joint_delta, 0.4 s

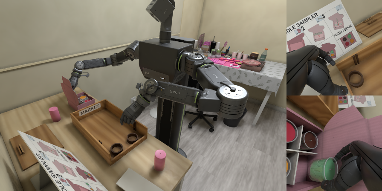R joints -27 59 32 93 90 -56 -78, 418 -541 118, 32 -27 -91, 66 75 1, 31, tips 13 9 104, 13 67 105, 5 38 52, -8 36 47, -18 35 43. L joints 83 54 -94 136 44 -66 94, 436 84 211, -2 -30 -95, -100 6 0, 34, tips 13 -7 104, 13 -71 105, 5 -36 62, -8 -34 55, -18 -33 50. Torso joints 744. Base. Camera 815 512 682, -65 -57 -51, -67 75 1

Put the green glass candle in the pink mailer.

R506499480493489514496485t501516498i501484498m500500500r500500500l500500500 L500500500500500500500499t500500500i500500500m500500499r500500500l500500499 B500500500
